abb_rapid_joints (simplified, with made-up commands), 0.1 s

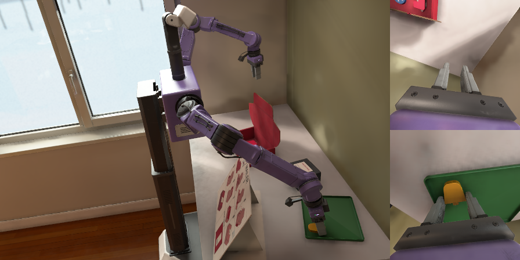R joints 120 73 18 75 -56 -45 15, 473 -617 822, 23 -6 -97, 25 97 0, 51. L joints 161 27 18 106 -15 -75 59, 490 251 1118, 7 2 -100, -19 98 1, 30. Torso joints 781. Base. Camera 10 -1496 1825, 5 87 -49, 98 -13 -13
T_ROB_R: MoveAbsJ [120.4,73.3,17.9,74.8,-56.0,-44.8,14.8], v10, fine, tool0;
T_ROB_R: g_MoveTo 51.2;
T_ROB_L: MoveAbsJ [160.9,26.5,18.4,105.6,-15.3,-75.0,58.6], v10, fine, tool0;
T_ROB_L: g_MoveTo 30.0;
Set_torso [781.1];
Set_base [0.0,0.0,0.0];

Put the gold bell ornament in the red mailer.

T_ROB_R: MoveAbsJ [136.9,79.9,14.0,79.8,-63.2,-56.9,22.1], v800, fine, tool0;
T_ROB_R: g_MoveTo 41.4;
T_ROB_L: MoveAbsJ [161.3,26.6,18.3,105.8,-15.3,-75.1,58.6], v20, fine, tool0;
Set_torso [780.1];
Set_base [-0.1,0.0,0.0];
